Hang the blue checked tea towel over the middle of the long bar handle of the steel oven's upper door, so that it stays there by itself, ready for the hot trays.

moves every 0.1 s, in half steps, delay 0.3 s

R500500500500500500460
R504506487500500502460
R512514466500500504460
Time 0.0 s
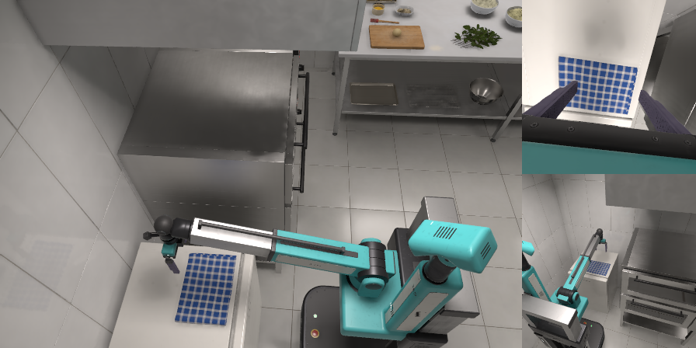C554 R397877420500600500509500600128e421813417

R521522445501500508500
R526530432501500510460
R529540424501502510463
R530546418499502510500
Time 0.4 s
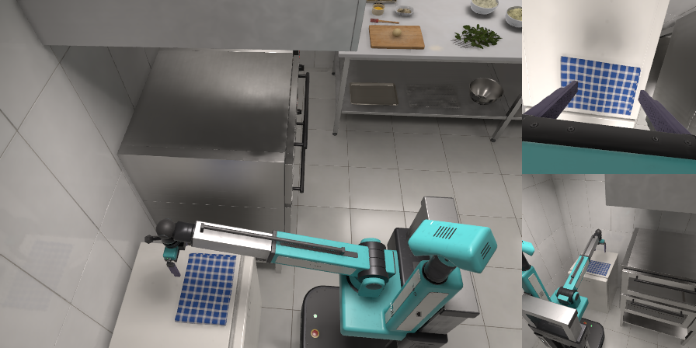C554 R399880414497600500509500600105e426815412

R530550418499500510500
R531554422501500510500
R529558424501500510500
R527562426499500510500
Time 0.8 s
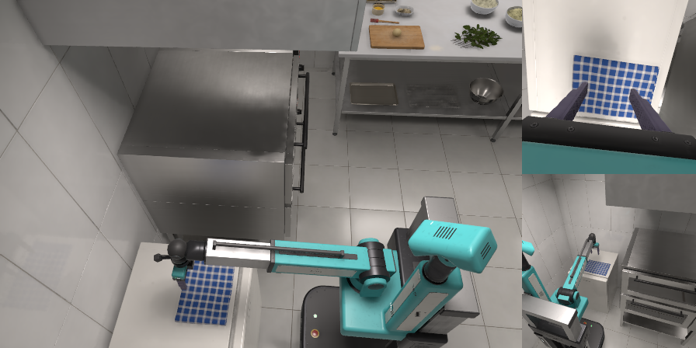C554 R406889397489599501510500600067e438824397

R526562434499500508500
R521560445501502508500
R516554454501502506500
R515548462499500504500
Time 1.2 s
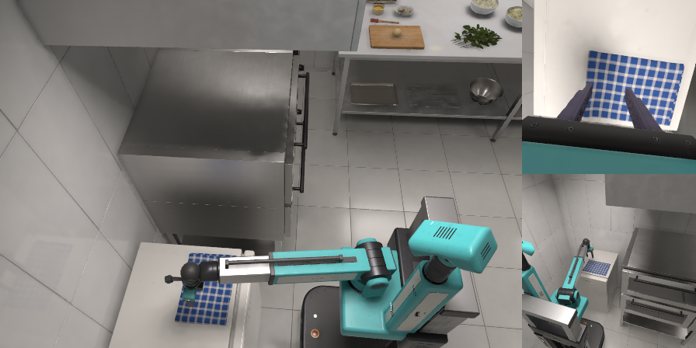C554 R412902382483598502510500600068e448836383

R512542470499500504500
R511538474
R506526481500500502500
hold
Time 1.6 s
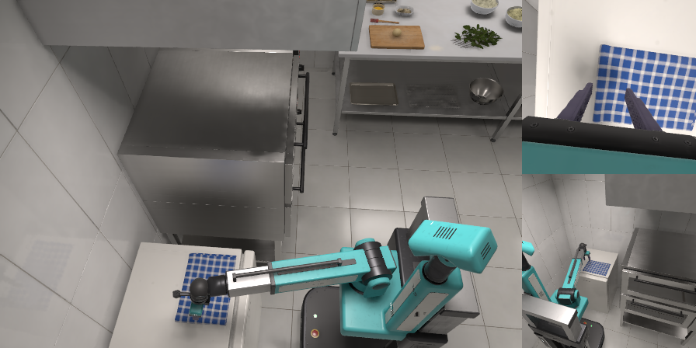C554 R415913373479598502511500599068e454846376

hold
hold
hold
R498504500500500504500
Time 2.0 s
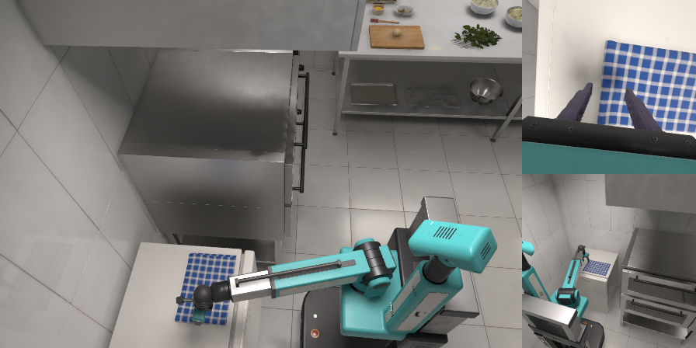C554 R416916371478597503511500599068e456848374

R494518503502500516500
R492536503503500528500
R490554503504500534500
R488562503502500536500
R488554503502500536500
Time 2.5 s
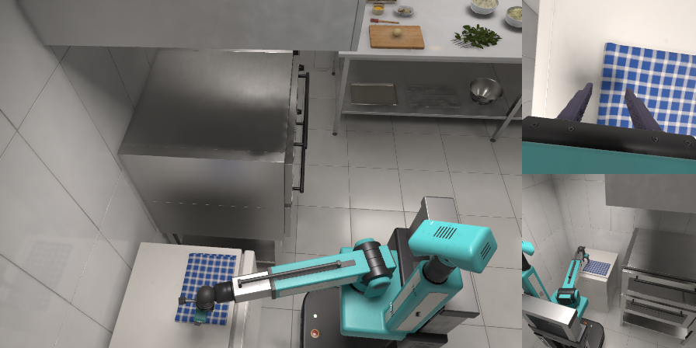C554 R414920372468595504511500599068e461853374

R492534501504500532500
R496514499502500520500
hold
hold
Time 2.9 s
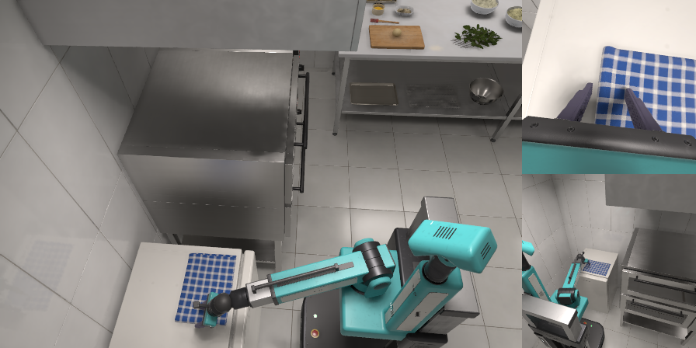C554 R412931372446584506511500599068e474869373

R500502502
R500504502
R500504500
hold
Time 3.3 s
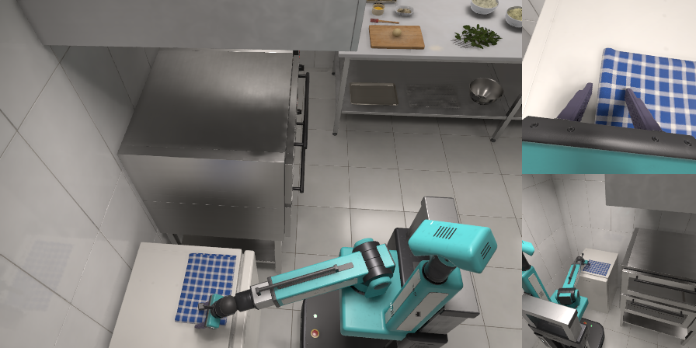C554 R412931372443582506511500599068e476870373

R500502500
R500504500
hold
hold
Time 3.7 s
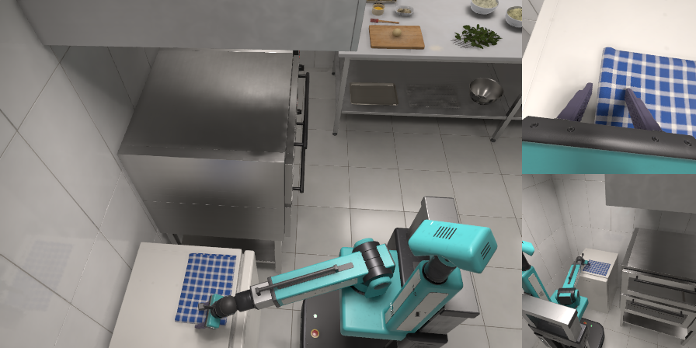C554 R412932372443582506511500599068e476871373

hold
R500502500
R500504500
R500504500
R500504500
R500506500
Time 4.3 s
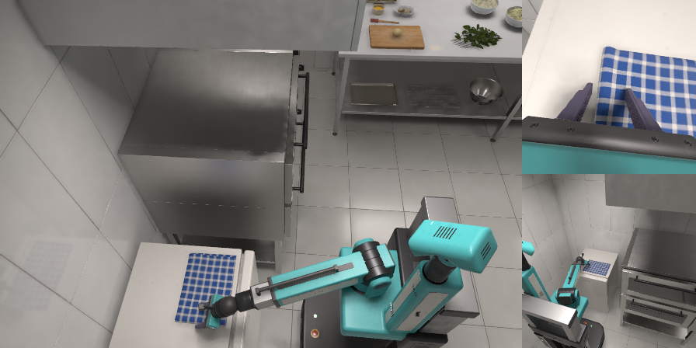C554 R412932372443582506511500599068e476871373

hold
hold
R500504500498500500486
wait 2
R500506500500500498500
hold
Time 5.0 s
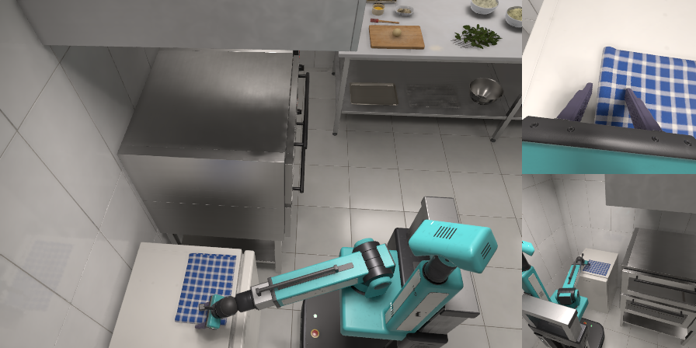C554 R412932372442581506511500599068e476871373

R500504498
R500504500498500498490
R500504504498500498490
R499504510498500500490
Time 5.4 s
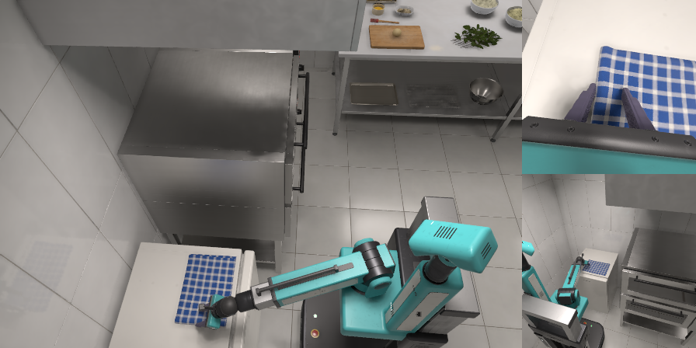C554 R412932372443582507511499599054e476871373

R500506514498500500490
R502506514500500500490
R502506516500500498490
R500506516500500498490
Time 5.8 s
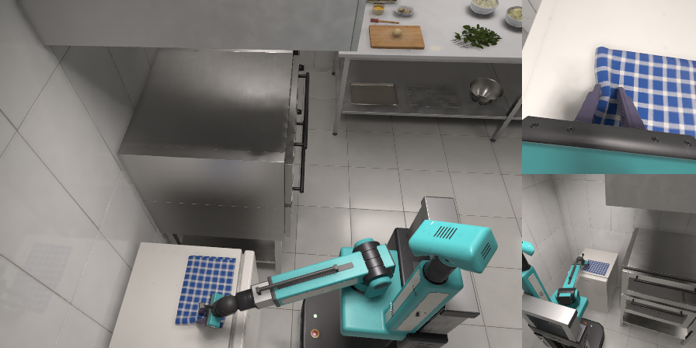C554 R412932374442582506510500599034e477871375

R500506518500500498490
R500506518500500500492
R502504516500502500492
R502506514500502498494
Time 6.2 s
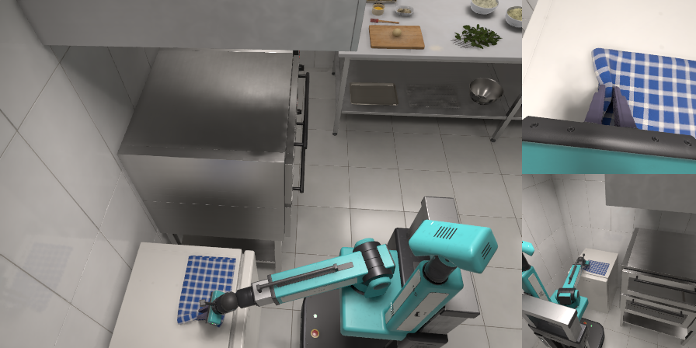C554 R413932377443582506510500599016e477871377

R499506510500500498494
R499506506500500498495
R499506504500500500495
R499506504502500500495
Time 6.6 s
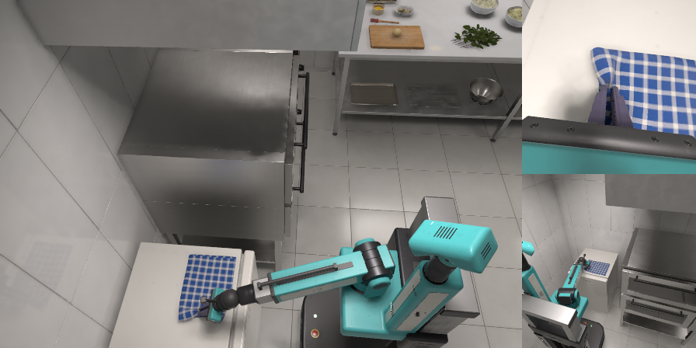C554 R413932379443582506510500599010e477871379

hold
R500506502
hold
R499490504
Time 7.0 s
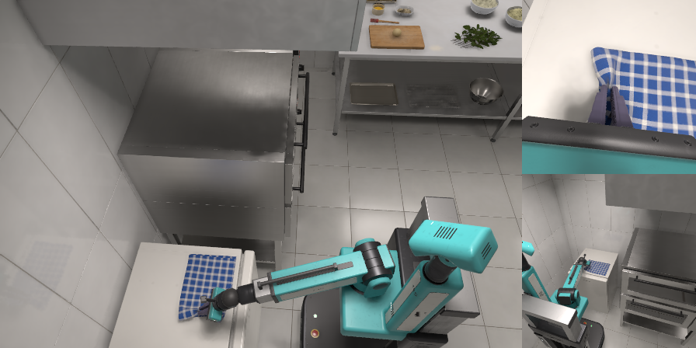C554 R413932379442581506510500599010e477871379

R495466507
R491436509
R493414511
R494402515498500500500
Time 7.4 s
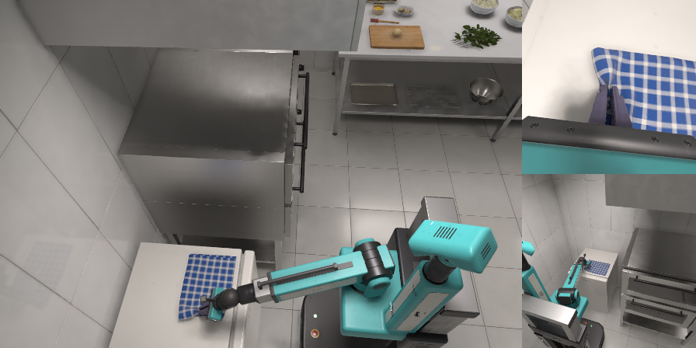C554 R413929380443582506510500599008e477868380

R492398517
R493396521498502500500
R495396525498504500500
R495396527496504500500
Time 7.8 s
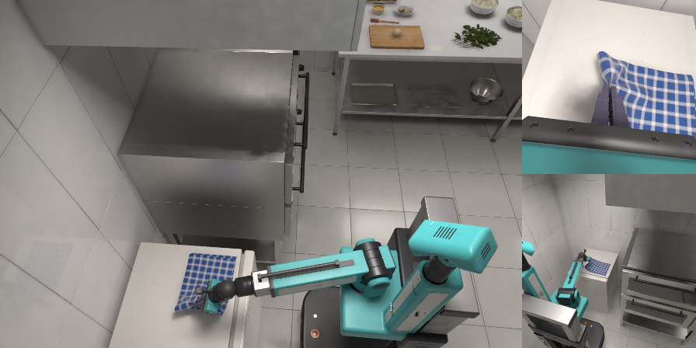C554 R411910383443582505510501599003e476852383

R496396531496504500500
R498398534494506501500
R500400536494506503500
R500400536494506503500
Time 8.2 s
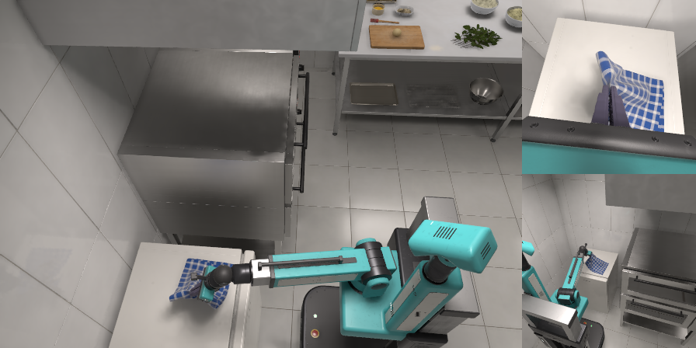C554 R410888388443582505513503599003e475834388

R499400538494506501500
R499400540494508501500
R499402540494508501500
R501408538494506503500
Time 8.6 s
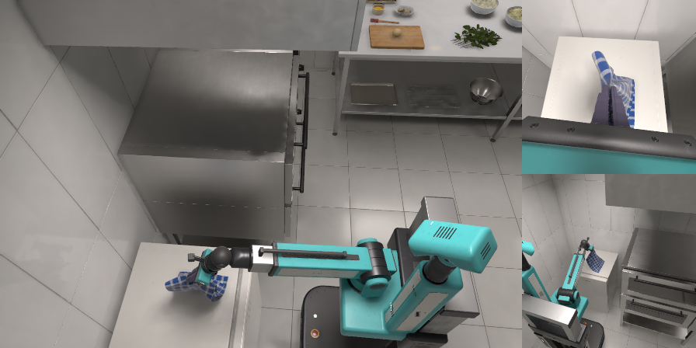C554 R411866396443582503517508598003e475816395

R500416536494506503500
R500426532494506503500
R499436528496506500500
R499446522496504500500
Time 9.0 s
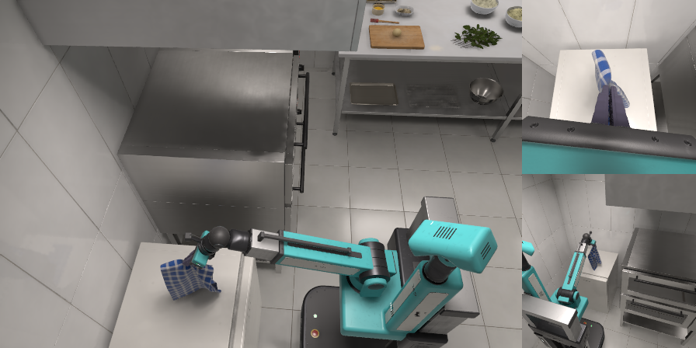C554 R411847404442581502522513597003e474800402

R498454520
R500470514498502502500
R501486506
hold
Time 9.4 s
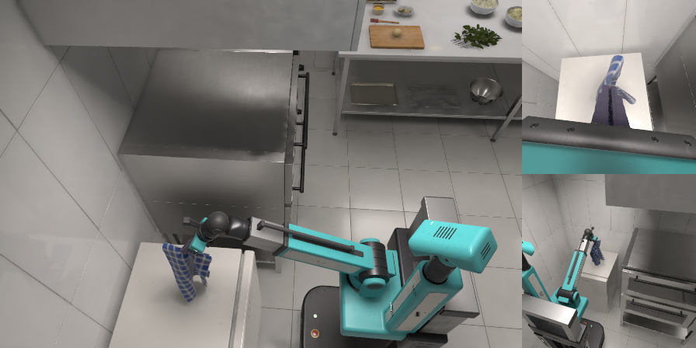C554 R411835409442581502524516596003e473790407

hold
hold
hold
hold
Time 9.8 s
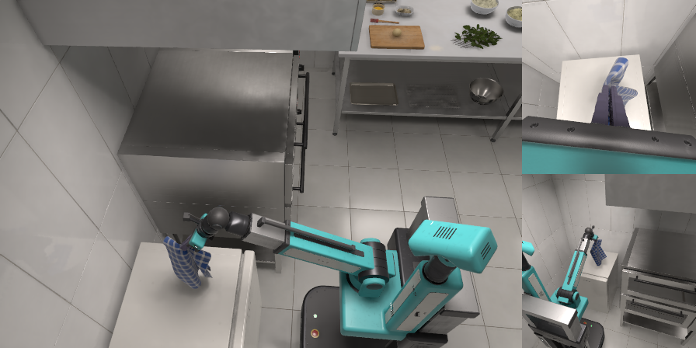C554 R411833410441581502525516595003e474788407

hold
hold
hold
hold
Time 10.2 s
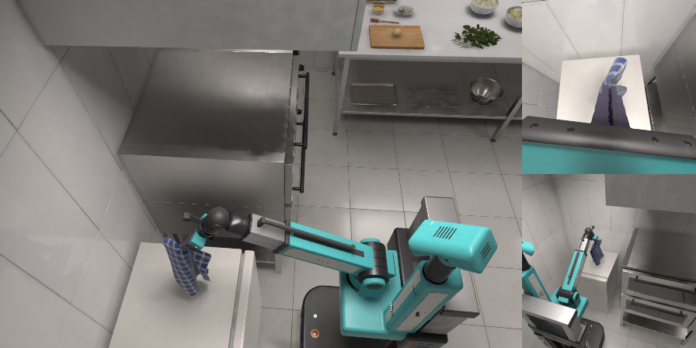C554 R411833410441581502525516595003e474789407

hold
hold
hold
hold
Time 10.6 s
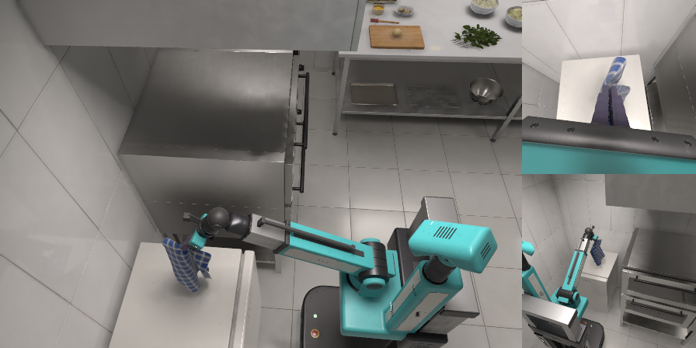C554 R411833410441581502525516595003e474789407

hold
hold
hold
hold
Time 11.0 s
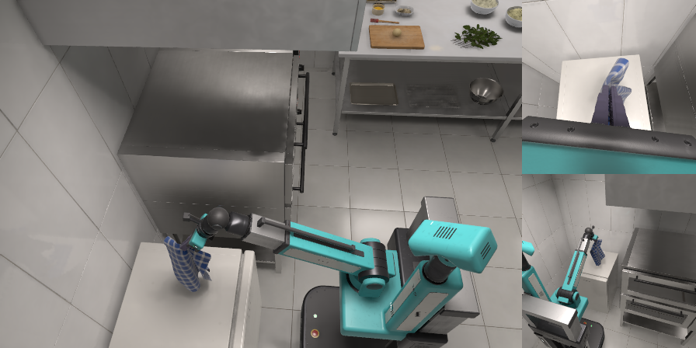C554 R411833410441581502525516595003e474789407

hold
hold
hold
hold
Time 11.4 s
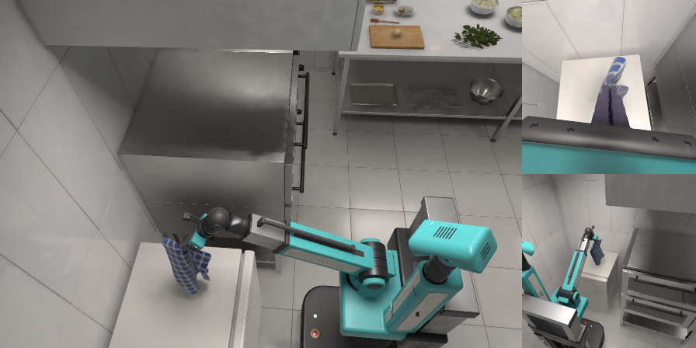C554 R411833410441581502525516595003e474789407

hold
hold
hold
hold
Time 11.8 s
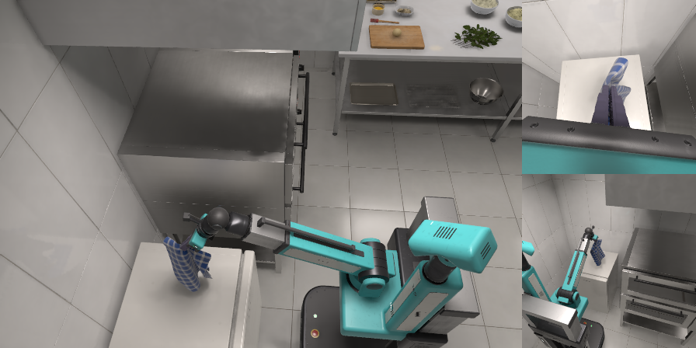C554 R411833410441581502525516595003e474789407

hold
hold
hold
hold
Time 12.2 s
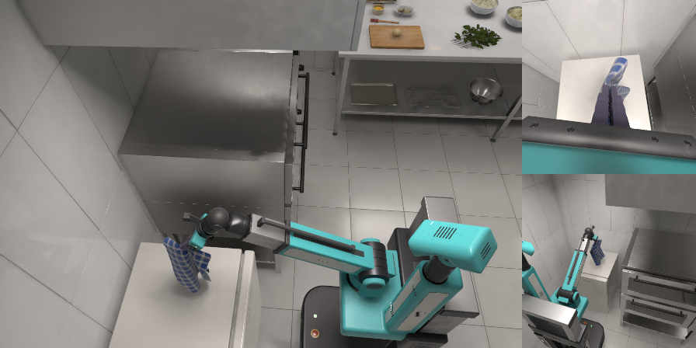C554 R411833410441581502525516595003e474789407

hold
hold
hold
hold
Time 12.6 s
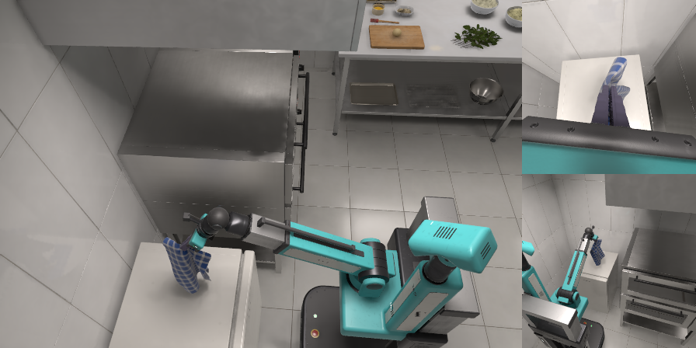C554 R411833410441581502525516595003e474789407

hold
hold
hold
hold
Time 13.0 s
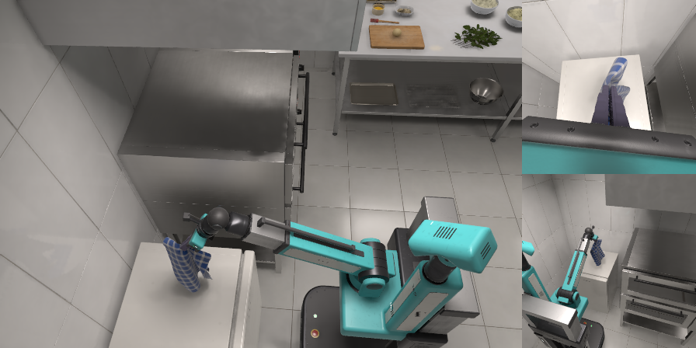C554 R411833410441581502525516595003e474789407

hold
hold
hold
hold
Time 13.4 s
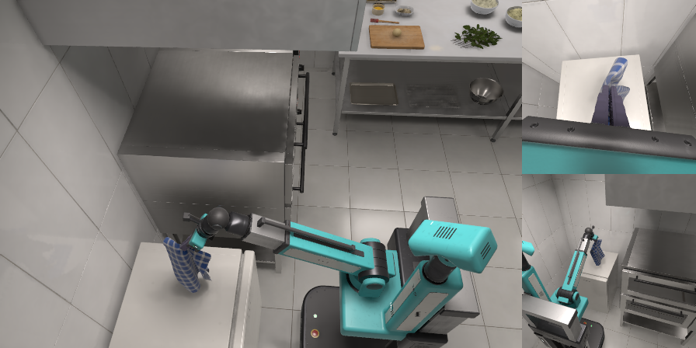C554 R411833410441581502525516595003e474789407

hold
R500498500
R500488500e500488500
R500474500
R500464500e498464500
R500464500e498462500
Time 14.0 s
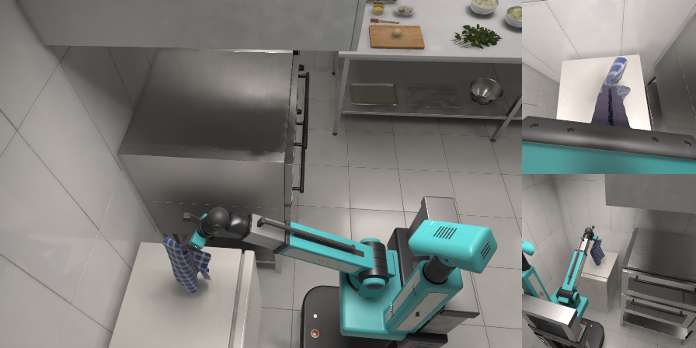C554 R411833410441581502525516595003e474788407

R500472500
R500490500e500490498
hold
hold
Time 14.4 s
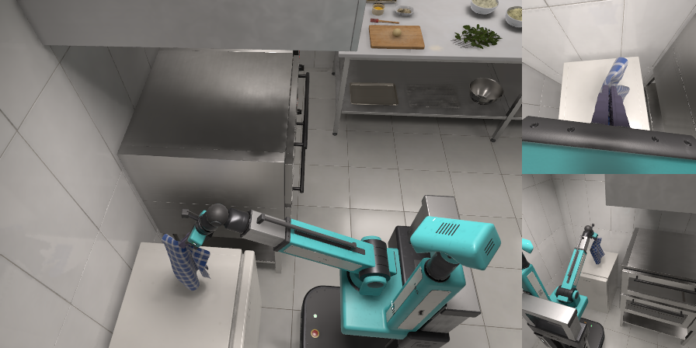C554 R411825410441581502525516595003e474781407

hold
hold
hold
hold
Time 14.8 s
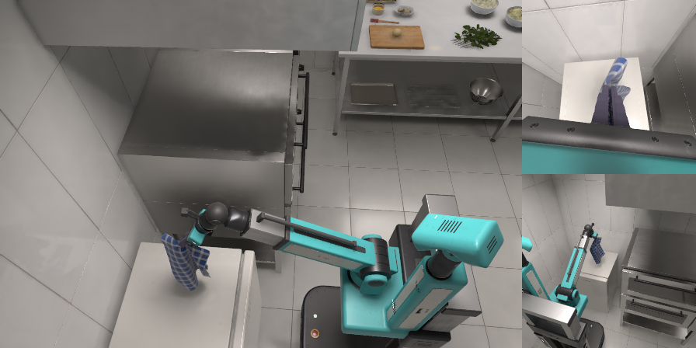C554 R411825410441581502525516595003e474781407

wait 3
R498476514496502500500
R496452531490504503500
R494428547486506504500
R493416555484506504500
R491410560483508506500
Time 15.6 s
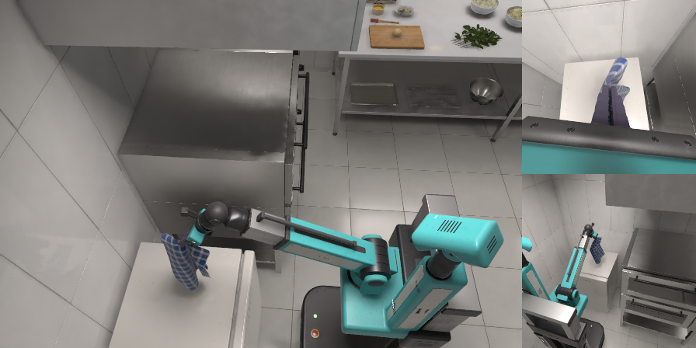C554 R410822412441580501526518595003e474777411

R492406562483508506500
R494406563483508506500
R494406565483508506500
R496408567483508508500
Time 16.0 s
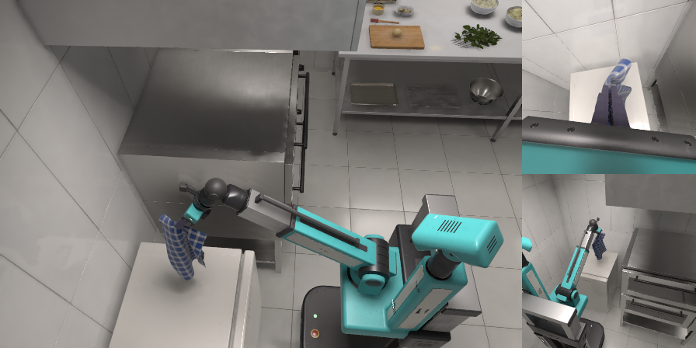C554 R409805423438578495530530591003e473762425

R496408569483510508500
R498408569483510508500
R501410570483510508500
R503412572483510508500
